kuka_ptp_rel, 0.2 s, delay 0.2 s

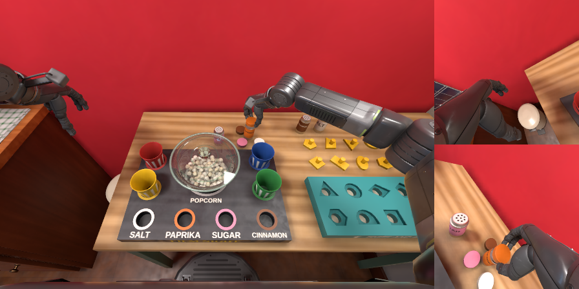R joints 73 36 -81 85 59 -55 30, 581 -134 977, -1 0 -100, 92 40 -1, 34, tips 15 18 124, 24 69 126, 6 66 125, -11 43 56, -22 42 51. L joints 32 58 -6 114 51 -96 30, 451 400 1109, 0 0 -100, -99 -17 0, 86, tips 15 3 125, 24 -98 125, 6 -97 125, -10 -40 66, -21 -39 59. Torso joints 387. Base. Head 0 52. Camera 68 1 1473, 62 0 -79, 0 -100 0

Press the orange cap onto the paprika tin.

R: PTP_REL {A1 -0.41, A2 -0.12, A3 -0.09, A4 -0.26, A5 -0.33, A6 0.40, A7 0.02}
R: GRIP(19.3)
L: GRIP(85.4)
